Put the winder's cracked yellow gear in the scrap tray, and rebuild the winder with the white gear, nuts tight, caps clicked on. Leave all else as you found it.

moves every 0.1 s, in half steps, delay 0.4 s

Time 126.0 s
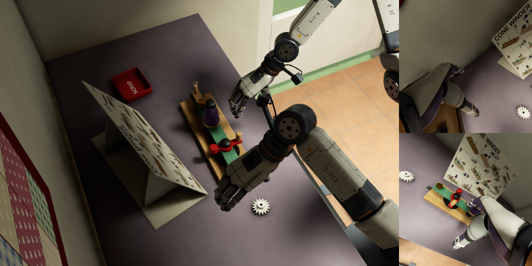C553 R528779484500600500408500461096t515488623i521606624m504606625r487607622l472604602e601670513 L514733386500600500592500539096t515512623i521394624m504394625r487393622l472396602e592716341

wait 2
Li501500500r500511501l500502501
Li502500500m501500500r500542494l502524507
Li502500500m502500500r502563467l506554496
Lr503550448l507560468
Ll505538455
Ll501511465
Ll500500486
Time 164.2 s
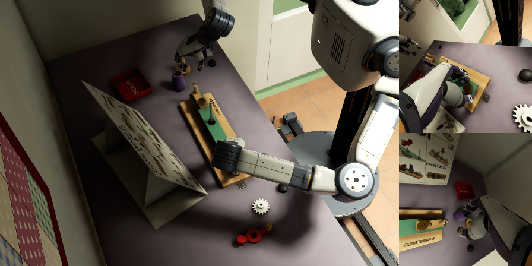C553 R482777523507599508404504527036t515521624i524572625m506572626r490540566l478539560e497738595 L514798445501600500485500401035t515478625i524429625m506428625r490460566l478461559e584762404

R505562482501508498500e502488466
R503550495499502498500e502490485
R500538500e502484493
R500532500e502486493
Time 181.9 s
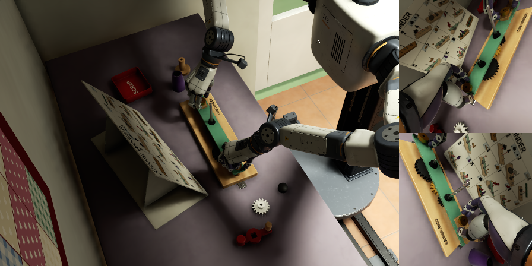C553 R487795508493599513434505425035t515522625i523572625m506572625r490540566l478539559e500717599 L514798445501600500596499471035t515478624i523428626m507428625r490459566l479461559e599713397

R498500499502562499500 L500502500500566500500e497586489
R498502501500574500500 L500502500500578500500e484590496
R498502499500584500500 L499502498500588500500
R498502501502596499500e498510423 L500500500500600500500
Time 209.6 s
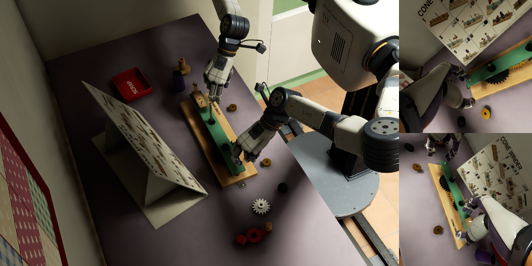C553 R500786507497600506440503420054t515512624i524581625m506581626r490540566l478539560e501732607 L519792447501600500590500544055t515488625i524419625m506418626r490460565l478461560e592713399

R479560492498530501500 L500536500
R493550498 L501530502
R500540500 L502518501
R501534502
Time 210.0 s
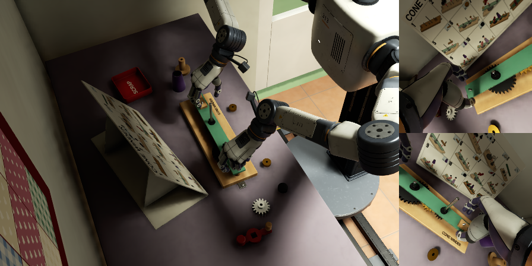C553 R489794503500600500409500459054t515512624i524581625m506581626r490540566l478539560e498737596 L513799445500600500592500539055t515488625i524419625m506418626r490460565l478461560e590717399

R500520500 L500500500
hold
hold
hold
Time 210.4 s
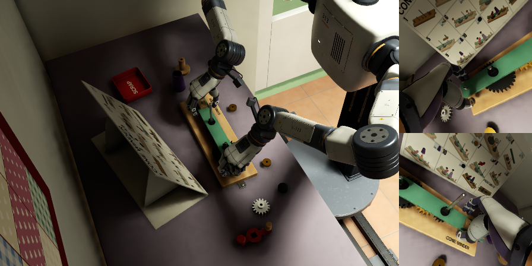C553 R489801503500600500408500461054t515512624i524581625m506581626r490540566l478539560e498742594 L514802445500600500592500539055t515488625i524419625m506418626r490460565l478461560e589720399

Rt500505500i500495500m500495499 Lt500496500i500505500m500505500
hold
Ri500495500m500495500 Lt500496500i500505500m500506500
Rt499504500i500495500m500496500 Lt500496500i500505500m500506500
Ri500495500m500496500 Lt500496500i500505500m500506500
Rt500504500i500495500m500495500 Lt500496500i500505500m500506500
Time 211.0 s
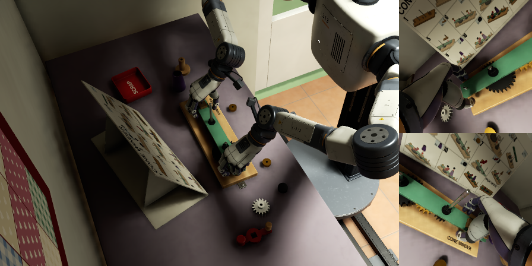C553 R489802503500600500408500461049t515515624i524579625m506579625r490540566l478539560e498742594 L513802445500600500592500539050t515486625i524421626m506421626r490460565l478461560e589720399

Rt500499500i499500500m500495500 Lt500500499i500506500m500501500
Rt500504500i499499500m500499500 Lt500495499i500502499m500503499
Rt501513498i499495499m500496498r500501498l501500498 Lt501486498i499505499m500506498r500500498l501500498
Rt502522495i499490498m500493497r500500497 Lt501478496i499509498m500510497r500500497
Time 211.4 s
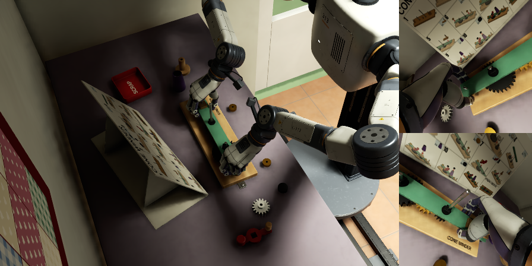C553 R489802503500600500408500461040t515518624i524573625m506573625r490540566l478539560e498742594 L513802445500600500592500539040t515483625i524428626m506428626r490460565l478461560e589720399

Rt502522495i499490498m500491497r500500497l501500497 Lt501477495i499510498m499510496l501499497
Rt502522495i499488498m500489497r500500497 Lt501477495i499512497m499512496r500500497
Rr500500497l501500497 Lr500500497l501500498
Rr500500497 Ll500500498
Rr500500497l500500498 Lr500499497l500500498
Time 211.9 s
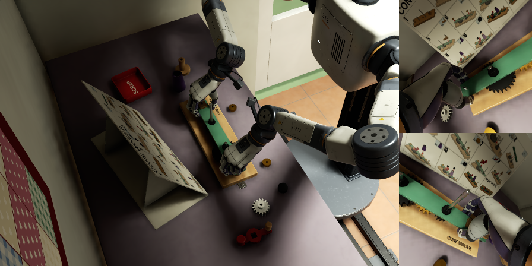C553 R489802503500600500408500461037t515521624i523572625m506573625r490540564l479539558e498742594 L513802445500600500592500539037t515480624i524429626m507429626r490460563l479461558e589720399

Rt501522495r500500497l500500498
Lt502477494r500499497l500499498
Rr500501498l500501498
R500494500 L500494500
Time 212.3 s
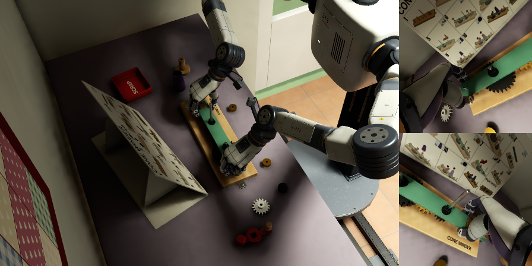C553 R489802503500600500408500461037t515520624i524572626m506572625r491540560l479539554e498742594 L513802445500600500592500539037t515481625i524429625m506429625r490460560l479460555e589720399

R501484502 L500482500r500499498l500499498
R500474500r499501499l500501499 L500474500
R500472500 L500472500
R500468500 L502470499
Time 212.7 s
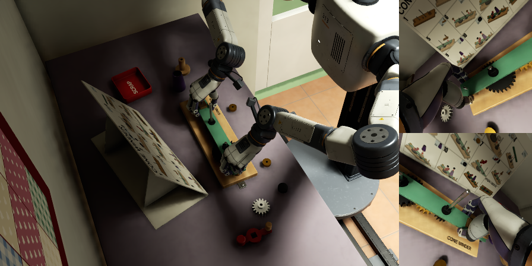C553 R489802503500600500408500461037t515520624i524572626m506572625r491541557l479540552e498742594 L513802445500600500592500539037t515480624i524429625m506429625r490459557l478459553e589719399

R500464500r500502499l500501500e499474502 L500466500
R500452500 L500452500e513470502
R500438500 L500436500e518460503
R500426500 L500424500e520460504
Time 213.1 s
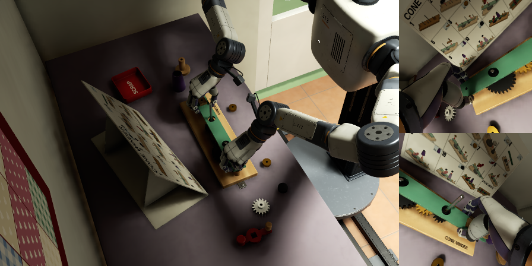C553 R489796503500600500408500461037t515520624i524572626m506572625r490541556l478541551e497740595 L513796445500600500592500539037t515480624i524429625m506429625r490458556l478458551e591717399

R500422500 L500424500e520464504
R505430503 L504432501
R512444505 L512444505
R529464512 L529464512
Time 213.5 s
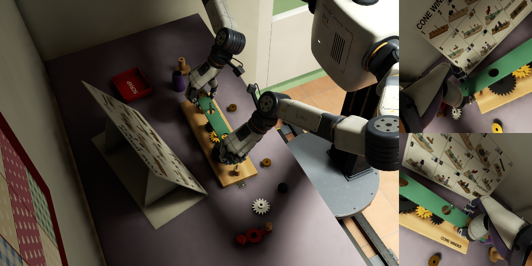C553 R489782503500600500408500461037t515520624i524572626m506572625r490543556l478542551e498732595 L513782445500600500592500539037t515480624i524429625m506429625r490458556l478458551e594710399

R548484519 L548484519
R562510525 L562510525
R569538529 L569538527e515508493
R565562528 L564562526
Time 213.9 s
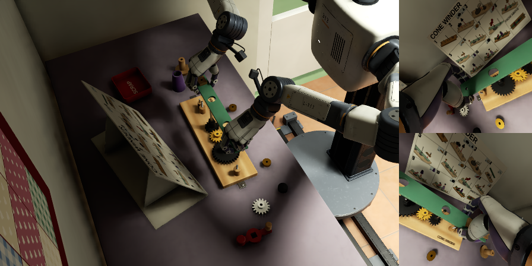C553 R492772504500600500408500461037t515520624i524572626m506572625r490543556l478542551e498726596 L516772446500600500592500539037t515480624i524429625m506429625r490458556l478458551e599705399

R555578523 L553578524
R541586517e496544495 L541588517
R531592512 L531594512
R521594508 L521594508e468550497
